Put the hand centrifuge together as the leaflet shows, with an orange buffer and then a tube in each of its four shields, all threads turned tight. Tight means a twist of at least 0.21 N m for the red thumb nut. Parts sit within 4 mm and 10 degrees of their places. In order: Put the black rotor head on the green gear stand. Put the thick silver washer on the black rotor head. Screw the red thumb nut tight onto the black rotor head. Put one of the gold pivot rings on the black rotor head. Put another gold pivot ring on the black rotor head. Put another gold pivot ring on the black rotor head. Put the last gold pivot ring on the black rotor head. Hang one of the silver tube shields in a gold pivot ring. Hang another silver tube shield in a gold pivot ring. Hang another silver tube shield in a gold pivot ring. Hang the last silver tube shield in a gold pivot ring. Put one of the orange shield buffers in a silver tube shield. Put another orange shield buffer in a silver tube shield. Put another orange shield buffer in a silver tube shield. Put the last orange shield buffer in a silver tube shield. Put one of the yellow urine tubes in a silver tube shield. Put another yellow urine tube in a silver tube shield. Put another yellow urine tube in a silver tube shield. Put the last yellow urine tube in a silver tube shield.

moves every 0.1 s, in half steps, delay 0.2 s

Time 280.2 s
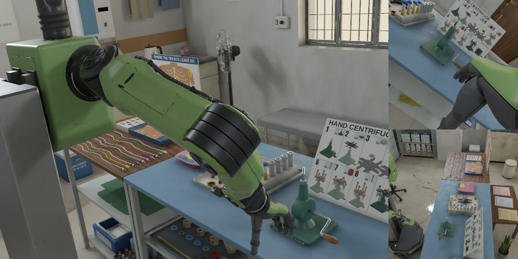C520 R532653463500600500571500570096t515488623i521606624m504606625r487607622e505556391

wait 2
Ri501500500r500489501
Ri502500500m501500500r500458494
Ri502500500m502500500r502437467
Rm502500500r503450448
Rr502478458
Rr501496480
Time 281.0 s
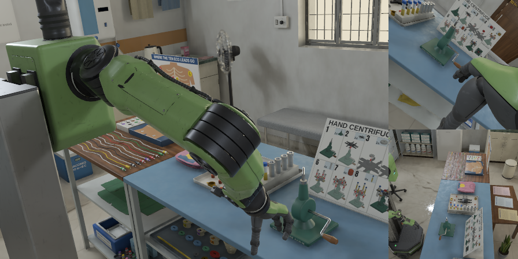C520 R532653463500600500571500570096t515488623i523605624m505606625r488550602e505556391

Rr500499493
Rt500501500i500498501m500499500r500500494
R500496500500508500500t500509501i500488501m500491500r500501496
R500490500500520500500t500511501i500486501m500488500
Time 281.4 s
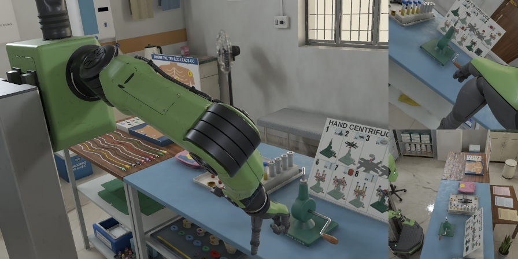C520 R532653463500600500571500570096t515488623i523605624m506606625r490539569e505556391

R503478503501538499500t500514501i501489500m500488500
R506462503503552497500t500512500i501490500m500488500
R522444506505562491500t500513500i500489500m500488500
R543430512512564481500t500513500i500489500m500488500
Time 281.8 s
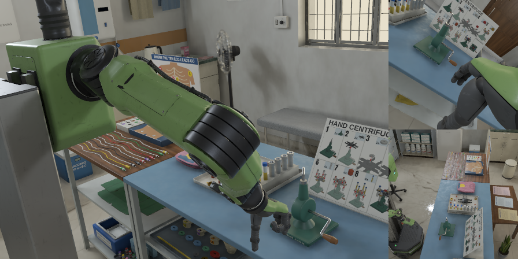C520 R532650464500600501583499555076t515501624i524591626m506593625r490540566e505557391

R570426518517560475500t500512500i500489500m500488500
R590428523518550471500t500505500i500498500m500498500
R608434530516540471500t501519497i499490499m500491498r500500498
R617440541510532474500t500502500i500497500m500496500r500501500
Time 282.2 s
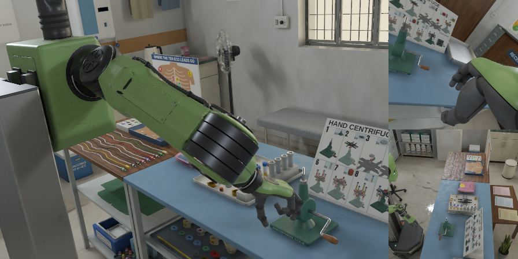C520 R543636466515599507598484515046t515517624i524577626m506578625r490540566e502565391

R623442546506528481500t501509499i500492499m500493499r500500499
R624442548502524489500t499494501i500502500m500500501r500500501
R623442546500520494500
R620442544497516500500
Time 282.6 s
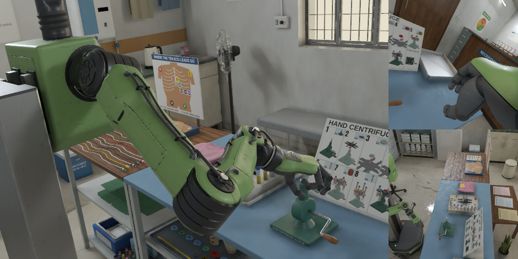C520 R567625474531595508595469491031t516525624i524570625m506572625r490540565e499593407

R618440542495512509500
R613440543492508515500t500499500
R607440543494504519500
R601440543494498522500
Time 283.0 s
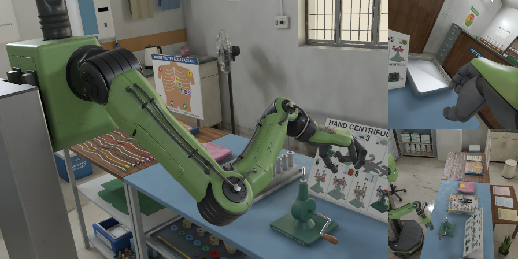C520 R590613484529596503594472481038t515520624i523574625m506573625r490540566e511600436

R593440541494492524500
R581440539495488523500
R570442533498484520500
R561444531499482516500
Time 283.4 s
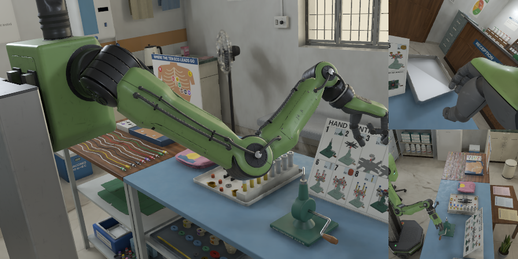C520 R609601493512599499598488483039t515520624i523574625m506573625r490540566e525585461

R547454526501482511500
R532466521499484507500
R519480512500490503500
hold
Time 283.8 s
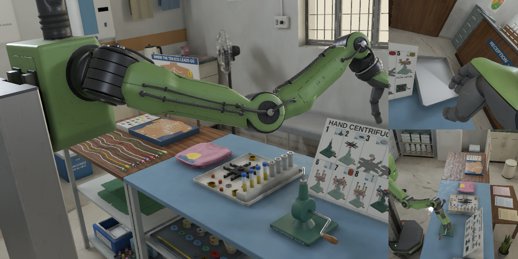C520 R619592498501600500600499492039t515520624i523574625m506573625r490540566e531570471

hold
hold
B500500501
B500500506
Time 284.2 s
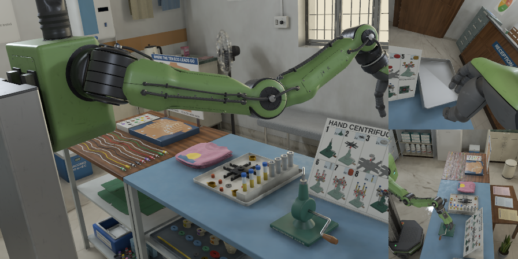C520 R622589499500600500600500497039t515520624i523574625m506573625r490540566e533565473

B500500516
B500500529
R497500506 B500500541
B500500551
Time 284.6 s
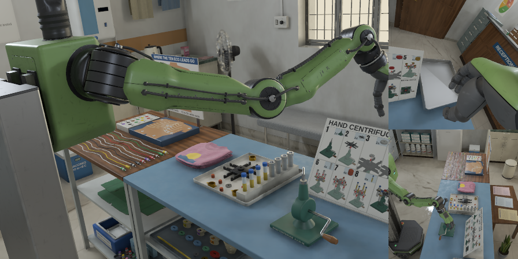C520 R621589505500600500600500499039t515520624i523574625m506573625r490540566e533565478

R497500506500498500500 B500500560
B500500567
R499498501 B500500573
B500500578
